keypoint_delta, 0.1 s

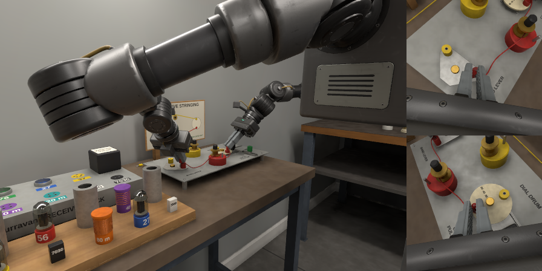R 98 236 939, -66 69 -30, -43 -1 91, 8. L -73 238 776, 21 75 63, 94 2 -33, 9. Base. Camera 309, 0 21 98, 100 0 0

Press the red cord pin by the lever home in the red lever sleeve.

R496509502500504509507504494 L498512504492503499508504493 B500500500
